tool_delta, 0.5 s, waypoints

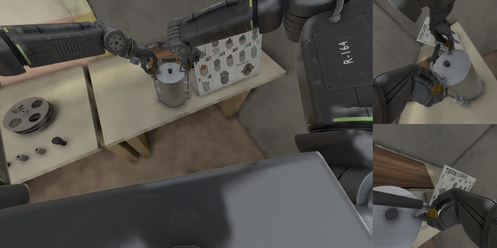R 7 410 487, 0 100 0, 42 0 91, 17, tips 12 24 104, 20 53 105, 5 55 106, -8 34 49, -18 34 44. L -148 410 466, 0 100 0, -62 0 -78, 18, tips 14 -24 104, 20 -55 105, 5 -54 105, -8 -34 48, -18 -34 44. Base. Camera 616, 0 89 45, 100 0 0

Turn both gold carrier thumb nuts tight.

R500500499500500469502t500499500i500501500m500501500r500500501l501499500 L500500499500500470502t500502500i500499500m500499500r500500500l500500500 B500500500
